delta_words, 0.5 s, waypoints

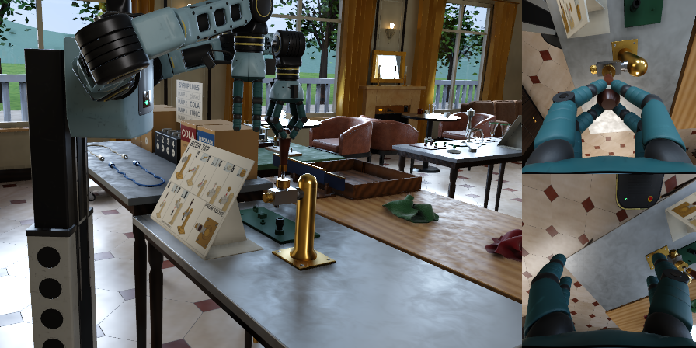R -24 124 1046, 0 100 0, -3 0 100, 112, tips 19 -66 131, 19 66 131, -19 66 131, -19 -66 131. L 69 187 1331, 1 100 -1, 91 0 41, 4, tips 18 10 130, 19 -11 130, -19 -13 130, -19 11 131. Base. Camera 544, 1 22 98, 100 -4 0

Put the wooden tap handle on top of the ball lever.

R right 0 tipaway 0i500500500 L left 1 down 6 near 1 ccw 37 close 4t499496499i502507497m502509497r502490496
